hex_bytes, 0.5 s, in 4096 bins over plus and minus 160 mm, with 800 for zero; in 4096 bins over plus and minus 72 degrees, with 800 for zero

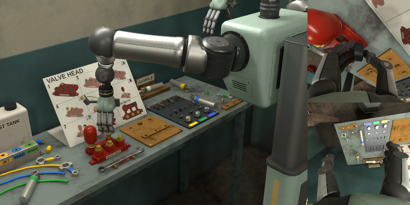R 286 477 1760, 0 100 0, -77 0 -64, 126, tips 0 -75 145, 23 74 147, 0 74 147, -23 74 147. L -211 800 1429, -1 100 -7, 18 7 98, 16, tips 0 18 144, 23 -16 147, 0 -16 146, -23 -15 146. Base. Camera 873, -1 43 90, 100 3 0

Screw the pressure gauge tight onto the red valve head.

80080080080080080000080080080080080080080080080080080080080C8047F1800800800D5B80088C83080079481D8007A981D8007B8812800800800
